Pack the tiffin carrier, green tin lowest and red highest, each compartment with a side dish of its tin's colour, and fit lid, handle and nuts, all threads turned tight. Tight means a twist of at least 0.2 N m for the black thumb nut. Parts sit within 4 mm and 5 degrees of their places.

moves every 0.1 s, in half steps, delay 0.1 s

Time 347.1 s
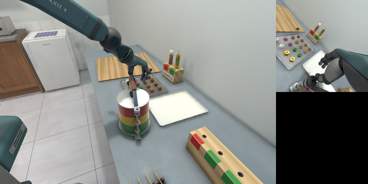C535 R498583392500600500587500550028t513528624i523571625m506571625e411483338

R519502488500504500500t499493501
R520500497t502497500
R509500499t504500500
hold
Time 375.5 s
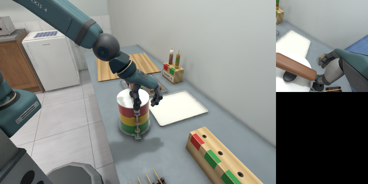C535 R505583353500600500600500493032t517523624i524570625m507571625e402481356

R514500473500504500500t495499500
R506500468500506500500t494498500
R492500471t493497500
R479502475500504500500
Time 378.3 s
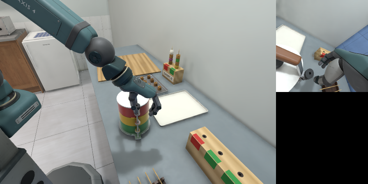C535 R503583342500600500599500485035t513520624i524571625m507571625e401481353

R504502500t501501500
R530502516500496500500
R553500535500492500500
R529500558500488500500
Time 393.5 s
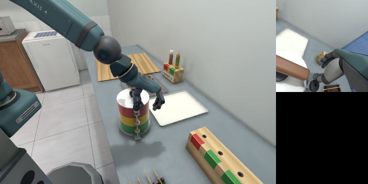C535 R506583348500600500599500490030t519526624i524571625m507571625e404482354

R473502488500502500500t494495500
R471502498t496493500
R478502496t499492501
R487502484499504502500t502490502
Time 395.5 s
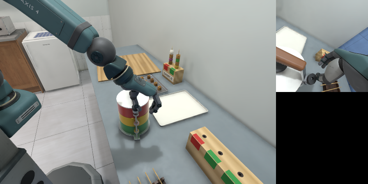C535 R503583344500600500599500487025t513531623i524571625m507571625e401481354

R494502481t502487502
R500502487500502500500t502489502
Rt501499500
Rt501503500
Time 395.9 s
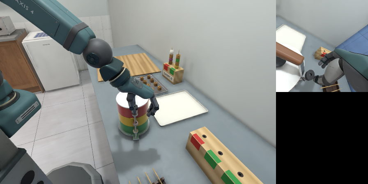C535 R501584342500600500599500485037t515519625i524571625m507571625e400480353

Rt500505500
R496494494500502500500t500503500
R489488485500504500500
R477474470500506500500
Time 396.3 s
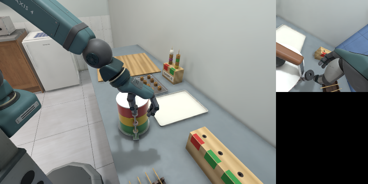C535 R501583341500600500599500485033t515522625i524571625m507571625e400480353

R464460452500510500500
R454450440500514500500
R451444432500516500500
R448444429500518500500
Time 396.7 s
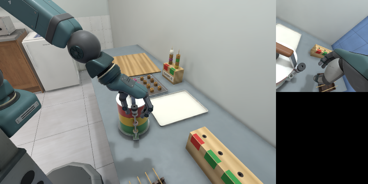C535 R494576333500600500598500478033t515522625i524571625m507571625e392477352

R450444430499518502500
R453450437499516502500
R461458445499514502500
R471470457500510500500
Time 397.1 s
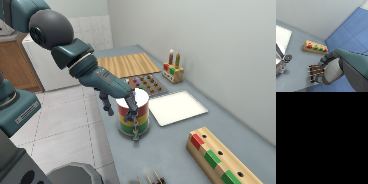C535 R484565319500600500594500466033t515522625i524571625m507571625e381474352

R481480471500506500500
R489490483499504502500
hold
R499498497500500500500
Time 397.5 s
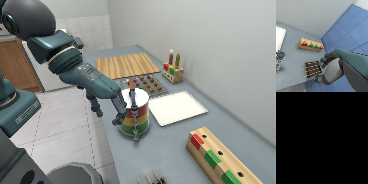C535 R479560313500600500592500461033t515523625i524571625m507571625e377473353

hold
hold
B500500503
B500500513
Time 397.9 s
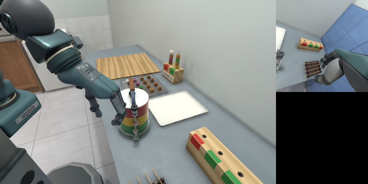C535 R479560313500600500592500461033t515523625i524571625m507571625e376473353

B500500528
B500500542
B500500554
R499500502 B500500564
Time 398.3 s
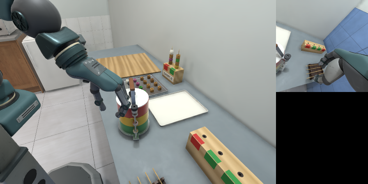C535 R481560321500600500594500467033t515523625i524571625m507571625e376473354

B500500572
B501500576
R502500501 B501500577
B501500576
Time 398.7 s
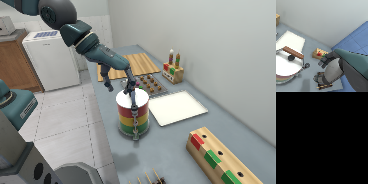C535 R483560346500600500599500487033t515523625i524571625m507571625e373473356

B501500572
B501500565
B501500555
R500500500 B501500543
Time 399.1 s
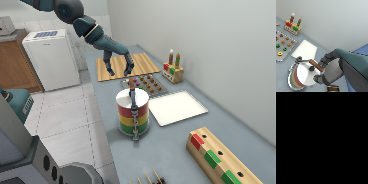C535 R480560371500600500600500508033t515523625i524571625m507571625e371473359

B501500529
R500500500 B501500514
R501500498 B507500503
B520500499
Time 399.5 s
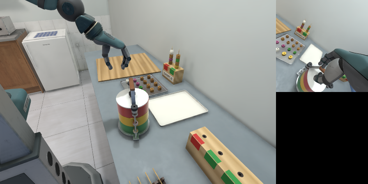C535 R477560382500600500599500517033t515523625i524571625m507571625e369473360

B533500501
B538500506
B530500506
B514500505
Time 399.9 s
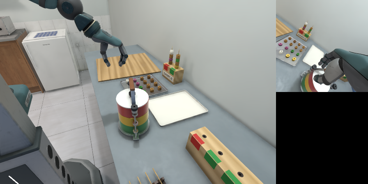C535 R473560392500600500599500516033t515523625i524571625m507571625e365473370

B502500494
B498500474
R500500500 B499500452
R499500502 B500500438
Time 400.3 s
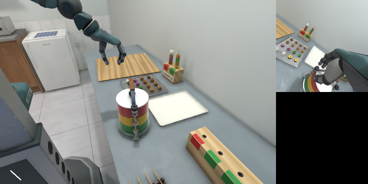C535 R472560392500600500599500514033t515523625i524571625m507571625e364473373

B500500431
B500500429
B500500434
R500500500500500500500 B499500444
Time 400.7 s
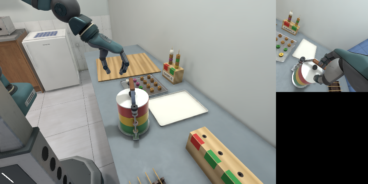C535 R477560369500600500600500495033t515523625i524571625m507571625e366473371

R500500500 B499500459
B499500475
R499500502
hold
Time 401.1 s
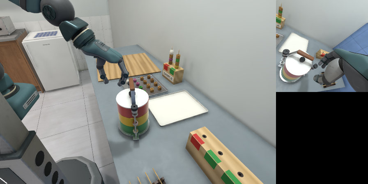C535 R477560353500600500598500482033t515523625i524571625m507571625e368473369

hold
hold
hold
R510506497
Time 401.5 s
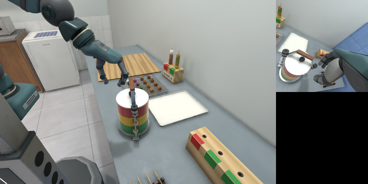C535 R477560353500600500598500482033t515523625i524571625m507571625e368473369

R522516493
R543532488
R559542484500502500500
R567548482
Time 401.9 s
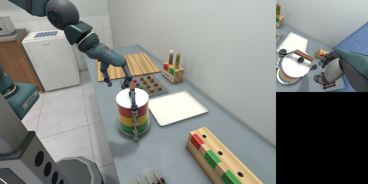C535 R482563352500600500598500482033t515523625i524571625m507571625e374474368

R567548482
R558542483
R546532485
R531522490
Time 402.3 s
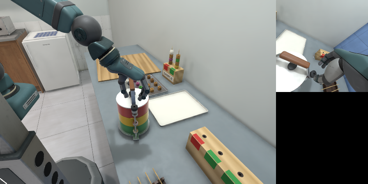C535 R495573349499600500598501481033t515523625i524571625m507571625e389480365

R519514494501502498500
hold
hold
hold
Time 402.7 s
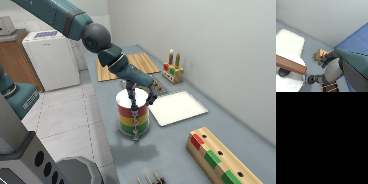C535 R500576347500600500598500480033t515523625i524571625m507571625e394482364

hold
R510504512500496500500
R519512522500494500500
R522522526500494500500
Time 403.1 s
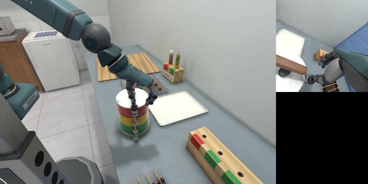C535 R500576348500600500598500481033t515523625i524571625m507571625e395483364

R521530523500496500500
R511530515
R502526505
R489514494
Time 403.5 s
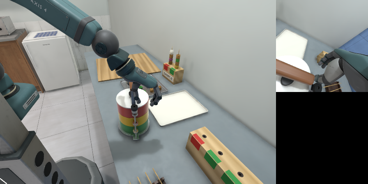C535 R504582352500600500599500484033t515523625i524571625m507571625e400485365

R484504485500502500500
R494500481500504500500
R508500478500504500500
R509500469500504500500t495498500
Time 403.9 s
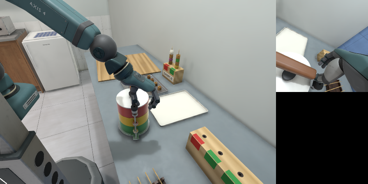C535 R503584350500600500599500483031t519524625i524571625m507571625e399485364

R500500466500506500500t494498500
R486502469500506500500t492497500
R476502478t491495500
R472502494t495493500
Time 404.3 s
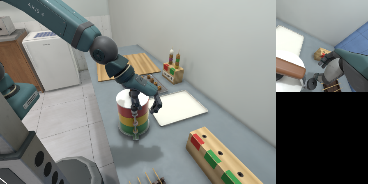C535 R503583344500600500598500479029t516527624i524571625m507571625e400486362

R474500501500500500500
R484500492500502500500t500495501
R495500479500504500500t502495501
R501500481500504500500t503499501
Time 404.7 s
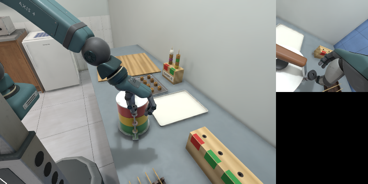C535 R499584343500600500597500478034t511521624i524571625m507571625e397484362

Rt504502500
Rt503503500
hold
R500496500
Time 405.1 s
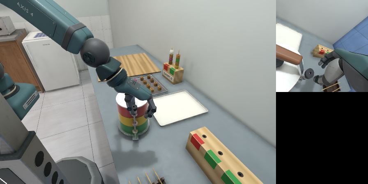C535 R499584340500600500597500476034t514521625i524571625m507571625e397484361

R500484500
R499464502
R499436508498496499500
R498414516496490500500t500501500
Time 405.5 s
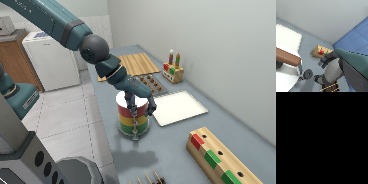C535 R499580340500600500597500476033t515522625i524571625m507571625e396483362

R494406534491482501500t501506499i500497499m500498499
R491416548487474500500t500501500i500499500m500499500
R488440560485470499500t500504499i500498500m500498500
R489464564485468499500t500499500i500501500m500501500
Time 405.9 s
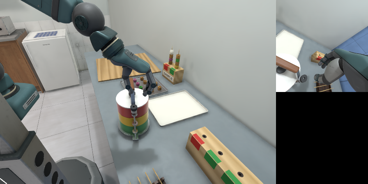C535 R498562346501600494599499488029t515525624i524569625m507570625e387479365

R488484566484466498500i499500500m500499500
R488496566484466498500i500501500
R485500567484466498500
R487502568484466498500
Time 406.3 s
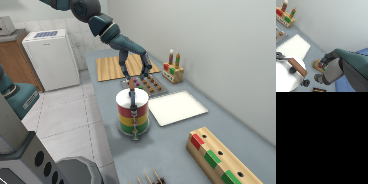C535 R495558359505598483599497512029t515525624i524569625m507569625e382476369

R487500568484466498500
R486502565484468498500i500499500
R488500560486470497500
R490500550489474496500
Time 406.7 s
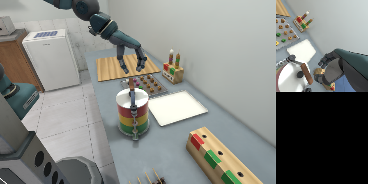C535 R493558372512595473593499536029t515525624i524569625m507569625e378475372

R493500536493482497500
R495502524494488498500
R498502512
R498500506
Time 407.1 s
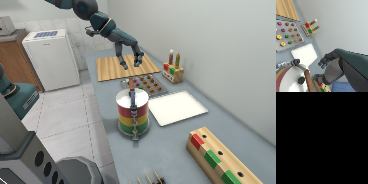C535 R492558379518593468587500549029t515525624i524569625m507569625e377475373

hold
hold
B500500501
B500500510
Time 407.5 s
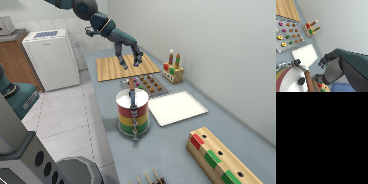C535 R491558380519593468587500550029t515525624i524569625m507569625e376475374

B500500525
B500500537
R499500502 B500500535
B500500519
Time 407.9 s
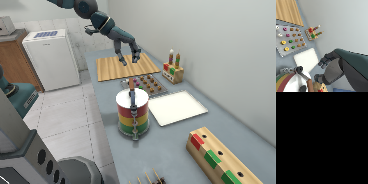C535 R489558390521593470583500556029t515525624i524569625m507569625e375475375

R501500498 B500500497
B500500475
B500500456
R501500498 B500500442
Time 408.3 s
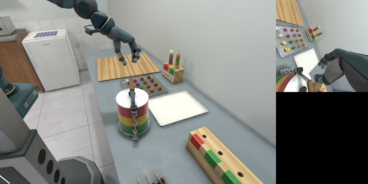C535 R490558387520593469584500554029t515525624i524569625m507569625e375475375

B500500434
B500500433
B500500436
B500500445
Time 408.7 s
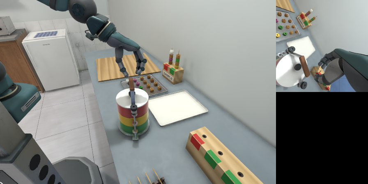C535 R493558361514593466593500538029t515525624i524569625m507569625e378475371

B500500459
B500500477
R499500502
hold
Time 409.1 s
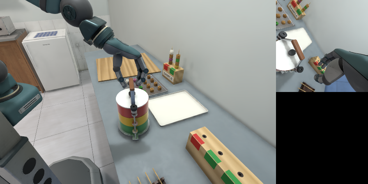C535 R493558347510593465596500528029t515525624i524569625m507569625e380475368

hold
hold
hold
R499514502
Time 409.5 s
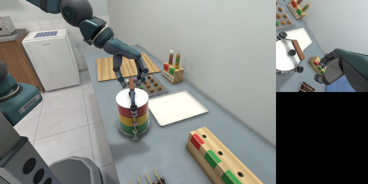C535 R493558347511593465596500528029t515525624i524569625m507569625e380475368

R501530503
R500556504
R500574506500498500500
R500574506
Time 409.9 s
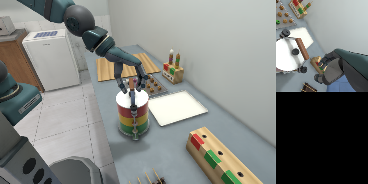C535 R493566348511593465596500528029t515525624i524569625m507569625e382475368

R500564506
R500546504
R500528504
R499512502
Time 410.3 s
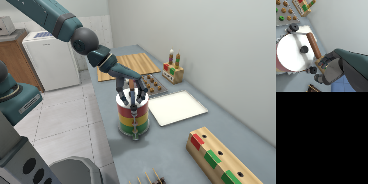C535 R493578349511593465596500529029t515525624i524569625m507569625e388478367

R499504502
hold
hold
R500506500
R499512497
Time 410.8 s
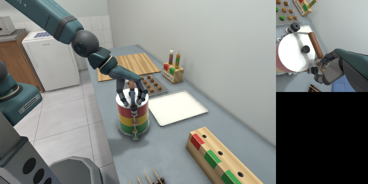C535 R493579349511593465596500529029t515525624i524569625m507569625e389478367

R499518497
R500518500
R500518500
R500514500t500505500i500495500m500495500
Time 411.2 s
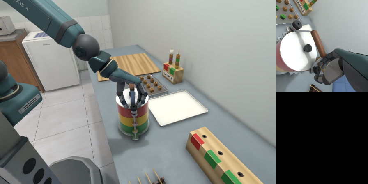C535 R493582349511593465596500529029t515525624i524569625m507569625e391479366

R500508500t500502500i500499500m500499500
Rt501512497i499495499m500495498
Rt502521493i498491497m499490496
Rt503528489i498486495m499486494
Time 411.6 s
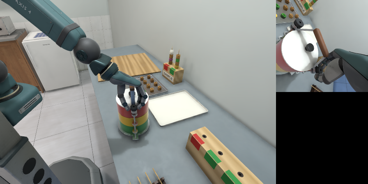C535 R493584349511593465596500529022t515529624i524566625m507567625e392479366

hold
Rt503525490i498486496m500486494
Rt503525490m500486494
R500498500502502501500
R501498498509510504500
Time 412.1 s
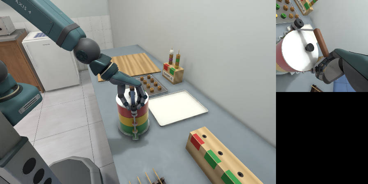C535 R493584349511593465596500529017t515533623i523564625m506565624e392479366

R501498496518522504500
R502498494526532505500
R502498494528536504500
R500498494529540502500
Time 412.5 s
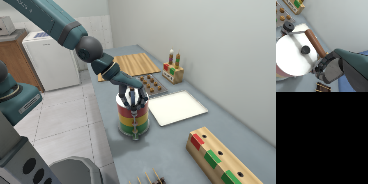C535 R493584349503597477599500512016t515532623i523564625m506565624e393480366

R500498494530540501500
R500498494529540498500
R498498493527540495500
R498500493526540493500
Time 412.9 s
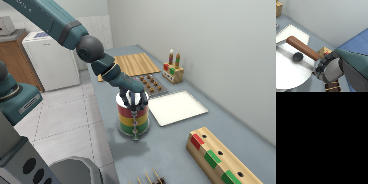C535 R493584349500600498599500483016t514532623i523563625m506564624e394480365

R497500492526540493500
R497500492525538490500
R497500492523536490500
R496500494523534490500t504526489m500488496
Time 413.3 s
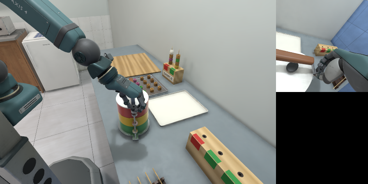C535 R493584348508598516590500457016t515533623i524564625m506564623e393480364

R496500494521530489500
R495500496517524489500
R495500496512518490500
R497500497507510494500
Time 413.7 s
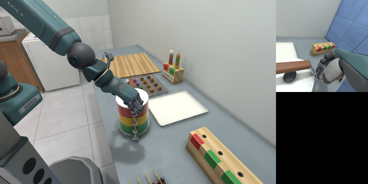C535 R493584348519595526580500440016t514533623i524564625m507564623e392479364

Rt504520492i498489496m499491497
Rt501507498i499496499m500497499
Rt500499500i500501500m500501500
R500500500t500497500i500503500m500503500
Rt500497500i500504500m500504500
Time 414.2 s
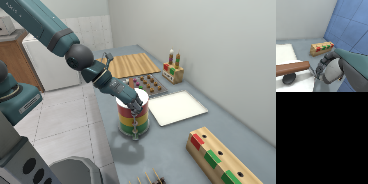C535 R493584348522594528578500438018t514531623i523565625m507564624e391479364

R499500502
Ri500501500m500499500
Rt501497501m500500501
Rt501497501m500501501
Rt501497501
